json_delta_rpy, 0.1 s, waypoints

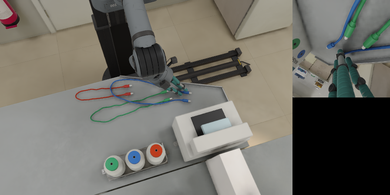R 458 198 31, 29 60 -74, -33 -67 -67, 24. Base. Camera 840 -96 1023, -37 11 -92, 30 95 -1

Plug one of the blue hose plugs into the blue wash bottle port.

{"arm": {"position": {"x": 4.0, "y": 7.4, "z": -13.1}, "rotation": {"roll": -0.1, "pitch": -0.1, "yaw": 0.3}}}
